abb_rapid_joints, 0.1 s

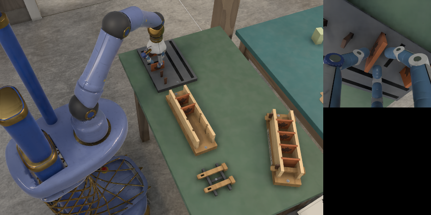R joints -2 31 21 100 -13 52 -47, 507 147 66, 0 0 -100, 26 97 0, 31, tips 0 -23 147, 20 12 147, -20 12 146. Torso joints 506. Base. Camera -102 -747 1153, 34 48 -81, 81 -59 -1
MoveAbsJ [-2.2,30.6,20.8,99.8,-13.0,51.9,-46.7], vmax, fine, tool0;
g_MoveTo 30.7;
Set_thumb [0.0,-23.2,146.8];
Set_index [20.2,11.6,146.7];
Set_middle [-20.4,11.8,146.4];
Set_torso [506.0];
Set_base [0.0,0.0,0.0];

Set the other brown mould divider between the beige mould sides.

MoveAbsJ [-2.2,30.5,20.8,99.9,-13.0,51.9,-46.7], vmax, fine, tool0;
g_MoveTo 24.1;
Set_thumb [0.0,-17.2,146.8];
Set_index [15.2,9.1,146.7];
Set_middle [-15.9,9.3,146.4];
Set_base [0.0,-0.1,0.0];
